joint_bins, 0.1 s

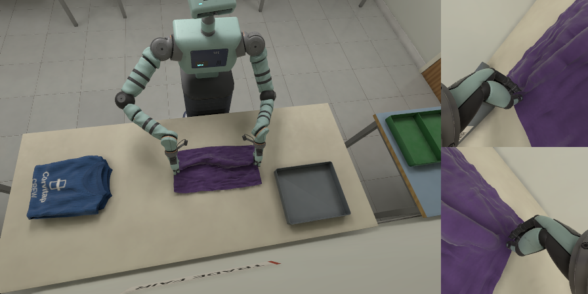R joints 54 55 -62 94 54 -67 82, 567 -235 40, 2 0 -100, 100 -3 2, 0, tips 14 36 103, 19 48 105, 3 49 104. L joints 35 24 -19 90 41 -88 54, 580 201 40, 2 0 -100, -100 1 -2, 0, tips 14 -36 103, 18 -48 105, 4 -48 104. Torso joints 265. Base. Camera 955 -130 1202, -39 12 -92, 15 99 6

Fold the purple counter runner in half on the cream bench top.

131 130 129 129 133 126 126 0 128 128 128 128 128 128 128 128 128 130 128 129 129 131 123 129 0 128 128 128 128 128 128 128 128 128 128 128 128 128
